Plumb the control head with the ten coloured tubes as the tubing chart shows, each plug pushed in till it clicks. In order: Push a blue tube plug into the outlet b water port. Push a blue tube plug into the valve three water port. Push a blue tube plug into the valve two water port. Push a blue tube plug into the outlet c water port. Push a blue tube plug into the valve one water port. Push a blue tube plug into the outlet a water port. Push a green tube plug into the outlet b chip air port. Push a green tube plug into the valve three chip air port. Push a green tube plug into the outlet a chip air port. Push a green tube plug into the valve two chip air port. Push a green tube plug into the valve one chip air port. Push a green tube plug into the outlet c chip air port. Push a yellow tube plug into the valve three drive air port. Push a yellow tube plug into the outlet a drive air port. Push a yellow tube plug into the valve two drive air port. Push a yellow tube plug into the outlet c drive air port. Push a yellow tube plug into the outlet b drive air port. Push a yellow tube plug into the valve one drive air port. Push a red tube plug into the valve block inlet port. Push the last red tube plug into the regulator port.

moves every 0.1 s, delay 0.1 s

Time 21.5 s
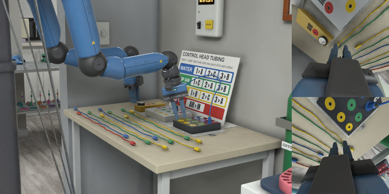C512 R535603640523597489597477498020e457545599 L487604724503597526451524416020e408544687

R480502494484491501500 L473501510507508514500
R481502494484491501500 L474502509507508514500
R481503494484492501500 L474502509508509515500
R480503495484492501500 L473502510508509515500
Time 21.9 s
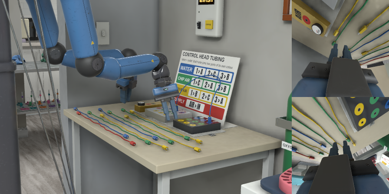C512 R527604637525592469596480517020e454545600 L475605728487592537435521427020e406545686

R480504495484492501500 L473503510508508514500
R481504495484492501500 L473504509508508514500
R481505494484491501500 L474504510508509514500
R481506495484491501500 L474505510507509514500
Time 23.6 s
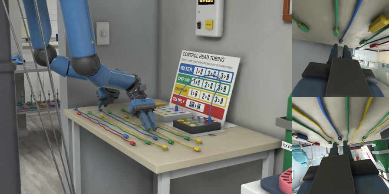C512 R510615629536567435587500548020e451545604 L448615741464567565413500451020e398546684

R506512489 L495512510
R503507494 L497507505
hold
hold
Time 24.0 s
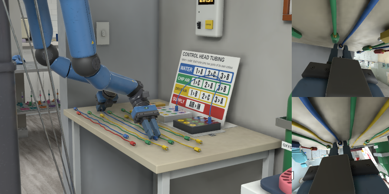C512 R512618626536567435587500548020e451545603 L447618744464567565413500451020e398546685

R499500500500500500480 L500499500500501500480
hold
hold
R500499500
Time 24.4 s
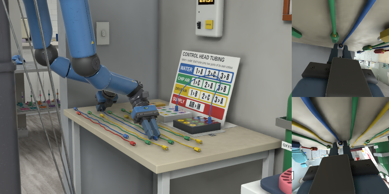C512 R512618626536567435587500548020e451545603 L447618744464567565412500452014e398546685

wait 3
R500500500
hold
hold
R503487500504500502500 L503487500496499498500
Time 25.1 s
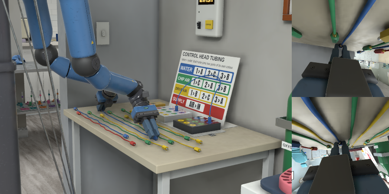C512 R512618626536567435588500548014e451545603 L447618744464567565412500452014e398546685

R507475501509500505500 L508475499491499495500
R511469502512501506500 L512469499488499493500
R515468502514503507500 L516469498487498492500
R518471503515503508500 L520471499486497492500
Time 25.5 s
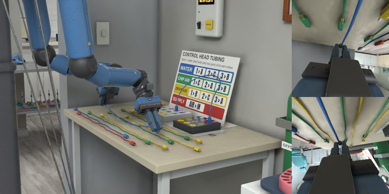C512 R516607627530578445588499547014e449546597 L451607743469578554413500451014e396546685

R519475504515503508500 L523475499485496492500
R520478505515505507500 L524478499485495491500
R521479506515506507500 L524479498486494491500
R521480506514506507500 L524480497486494491500
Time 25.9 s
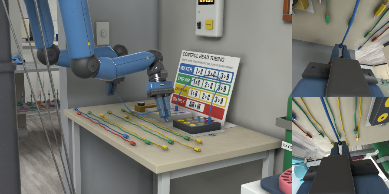C512 R524596628517592464591499541014e454545598 L461597743478592534416500445014e403545689

R520481505514507506500 L524482497487493491500
R519483506514508505500 L524484496488491491500
R519485507514510504500 L525485495488490491500
R519486508513511503500 L525486495490489491500
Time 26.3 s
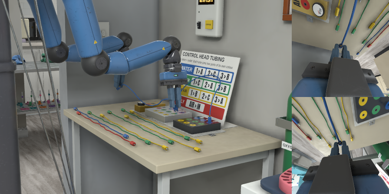C512 R533588631505599484595500531014e463543601 L472589741489598513424500435014e411543695

R518487508512512503500 L524487495491487491500
R516488509510514502500 L523489494493485492500
R514489510508516501500 L522490493495484493500
R512491510507516500500 L520491492496484494500
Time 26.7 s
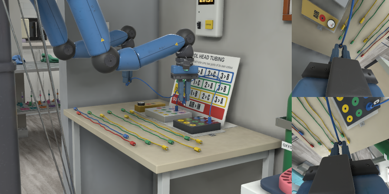C512 R541583635500600500599500511014e471541602 L483584739500600500439500421014e416541699

R510492510506516500500 L520492492497484495500
R509493512505516500500 L520494491498483496500
R508494513505516499500 L519495491498483496500
R507496515505517499500 L520496491498483495500
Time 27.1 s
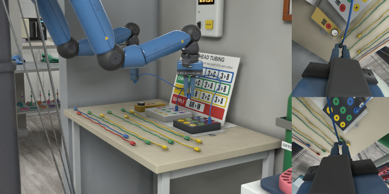C512 R545580640501600509599500486014e474540603 L492581735507600497461500408014e420539699

R507496517505517499500 L521496490498483495500
R506497520505516498500 L522497488499484494500
R506498522507515497500 L524498487499484492500
R506499525509513496500 L526500487499486490500
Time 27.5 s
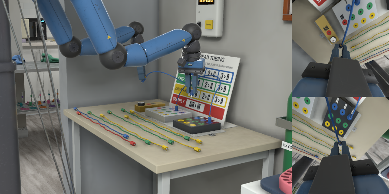C512 R548579648507599516592500461014e475539605 L502579730517599498486500401014e422539697

R505500528511512494500 L529501487499488487500
R505503529513509492500 L530503487500491485500
R506506530514507491500 L530505487500493484500
R507510530515505490500 L530509489500495482500
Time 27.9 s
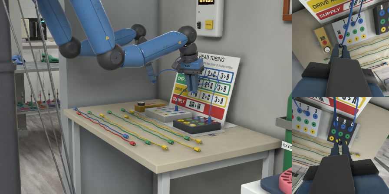C512 R551580661519593531585500447014e471541605 L514580725535594501503500400014e420540694

R507516529515503490500 L529515491501497482500
R508526526514501490500 L527525494502498483500
R509534522513501491500 L524534496502499484500
R507538516510501493500 L517539498501500487500
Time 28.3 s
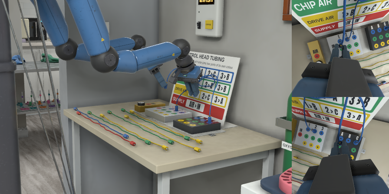C512 R555589673533581548582500443014e467542603 L527589721558582505508500400014e418541692

R505538509506500495500 L510538501501500492500
R503532504503500497500 L504531502501500496500
R502523500502500498500 L501522501
R500512499 L500512501
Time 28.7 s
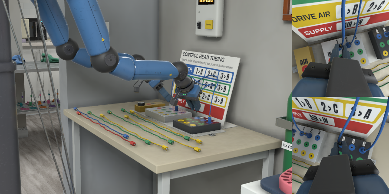C512 R557604677538575555581500442014e468541604 L531604721566575505508500400014e420540693

hold
R499500500
R500500500 L499500500
hold
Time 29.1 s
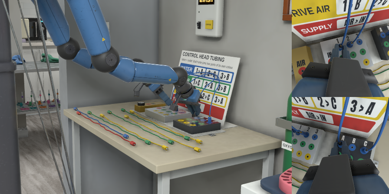C512 R557606677539574555582500442014e468541604 L531606721566575505508500400014e420540693

hold
hold
R500502500499500500500 L500502500500500499500
R500504500 L500504500
R500505500 L500505500
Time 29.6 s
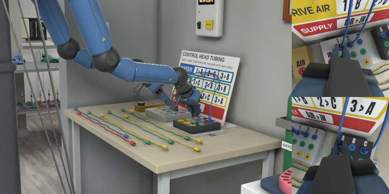C512 R557606677539574554582500442014e469541605 L531607721567574505508500400014e420540693

R500506500 L501505500
R500507500 L500508500
R500509500 L500510500
R500512500 L500512500
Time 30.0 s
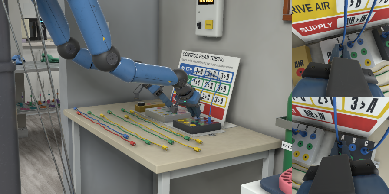C512 R557608677540574555582499442014e469541605 L531608721568574506508500400014e421540693

R500514500 L500514500
R500515500 L500516500
R500515500 L500515500
L499512500
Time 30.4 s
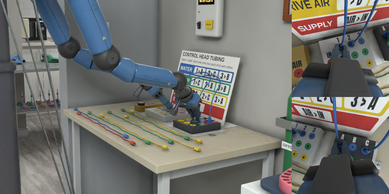C512 R557610677540573556582499442014e470540606 L532610721568573506508500400014e422539694

hold
R499508500 L499509500
R499504499 L499505500
R499501499 L499502500
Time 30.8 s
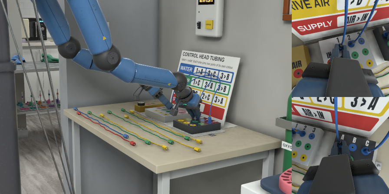C512 R557610677540573555581499442014e470541605 L532610721568573506508500400014e421540693

R499498500 L499499500
L500498500
hold
hold
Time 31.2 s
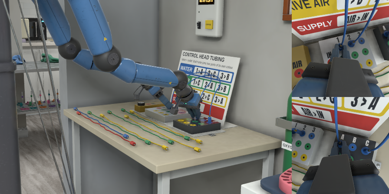C512 R557610677539575554582500442014e470541605 L532610721566575505508500400014e421540693

R499500500 L500500500
R499501500500499500512 L500502500500500499512
R499502500
hold
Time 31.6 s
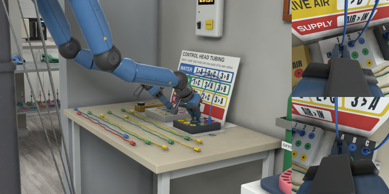C512 R557610677539574554582499443018e470540606 L532610721567574506508500400014e421540693

hold
hold
L500502501
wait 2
R494498492 L490498500
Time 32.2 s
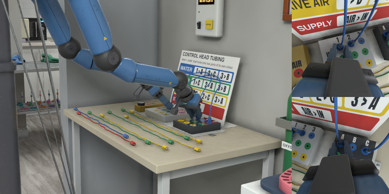C512 R557610677539574555582499443025e470541605 L531610721567574505508500400025e421540693

R488494484499500501495 L480495500500500501495
R484491482495497500500 L473492500502503505500
R482490483491494499500 L469490501505505509500
R481493485488492499500 L467492503506507511500
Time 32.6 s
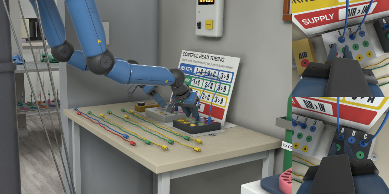C512 R551607670536578551585495447020e462544600 L521607721562578506504504400020e411543691

R480495487486491499500 L467496504507508513500
R479496487484491499500 L467497506507508514500
R478497488484491500500 L467497506507508514500
R478497489485491500500 L466498506507508514500
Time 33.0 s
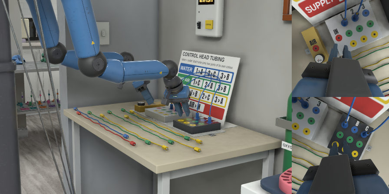C512 R541605664531588536591484461020e457545598 L506605723546588507490513401020e405545689

R477497489485491499500 L466498507507508514500
R476498488484490499500 L466499507507508514500
R476499489485490500500 L467499506507508513500
R476500489485491500500 L466500506507508513500
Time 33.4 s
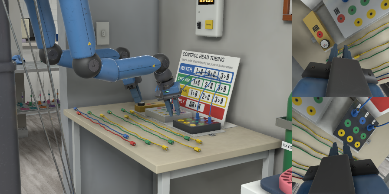C512 R531604659528594519595476480020e452546597 L491604726529595513475520405020e401546687

R477500489485491500500 L466500507507508514500
R476499490485491500500 L467500507507508514500
R476500490484491499500 L467500507507508514500
R476500489484491499500 L467500507507508514500
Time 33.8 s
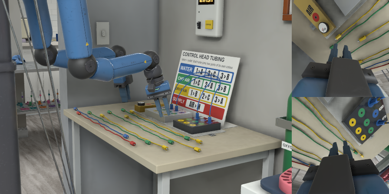C512 R520604654528596501596472499020e449546596 L476604729511597520459523412020e397546685

R476500489485491500500 L466501507507508513500
R476501490485491500500 L466502507507507513500
R476502490485490499500 L467501507508507514500
R476502490485491499500 L468501507508508514500
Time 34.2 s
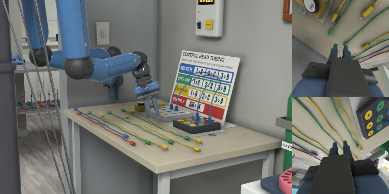C512 R509604649530594483594473520020e446547594 L461605732494595531445523420020e391547683

R476502490485491500500 L467502507507508513500
R476503491485491500500 L467503508507508513500
R476503491485491500500 L467503508507508513500
R476503490485491500500 L467503507507508513500
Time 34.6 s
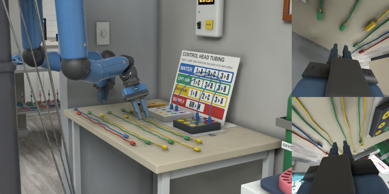C512 R499605645535587466590479538020e444547593 L447606736481589542431518430020e385547680

R476504490485491499500 L467504507507507514500
R476505491485491499500 L467505507507507514500
R476506491485491500500 L468505507507508513500
R477507491485491500500 L467506507507508513500
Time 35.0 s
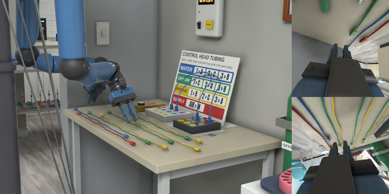C512 R488608641542577452583489554020e443547593 L432608739469578554420509440020e378546678

R478507491485491500500 L468507507507507513500
R481506493488493500500 L474506506506506510500
R486506495492495500500 L480506504504505507500
R492504497496498500500 L489504502502503504500
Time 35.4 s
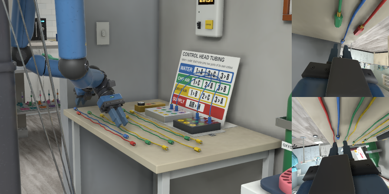C512 R480610638548567444576499565020e442547595 L420611741463568563414501449020e372545675

L496501501
R500500499500500501500
hold
hold
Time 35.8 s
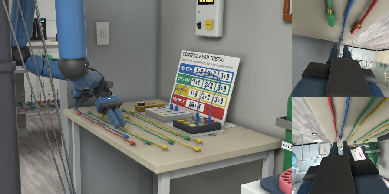C512 R479611637548567444576500565020e442547595 L419611742463567564414500450020e372545675

hold
R507507493 L496508507
R514514487 L492516514
R513514487 L492516514
R509511491 L495512510
